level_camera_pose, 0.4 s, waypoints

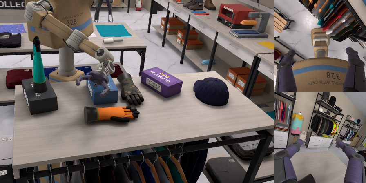R -128 575 976, -17 -8 -98, -94 -29 18, 88, tips 0 -53 146, 0 52 147. L -151 470 1655, 0 100 0, -44 0 -90, 126, tips 0 75 146, 0 -74 147. Camera 747, 5 50 86, 99 -10 0
R468644494483492402406471518088t500500500i500500500 L462617664500600500456500410126t500500500i500500500

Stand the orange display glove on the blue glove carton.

R474646487512500401425435491088 L462618664500600500456500410126
